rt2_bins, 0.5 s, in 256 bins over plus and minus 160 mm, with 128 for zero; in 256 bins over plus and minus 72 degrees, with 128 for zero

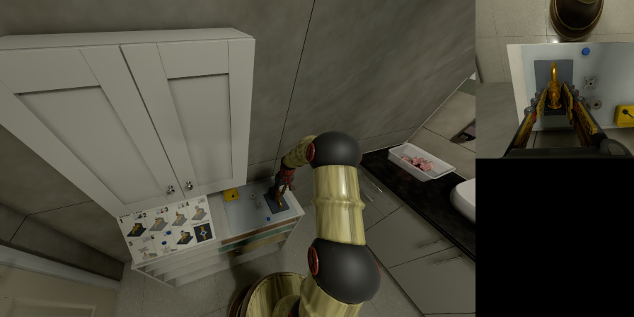R 602 -76 116, -1 1 -100, -29 96 1, 37. Camera 61 189 963, 71 -1 -70, -2 -100 0

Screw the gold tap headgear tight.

0 128 128 128 128 127 207 255
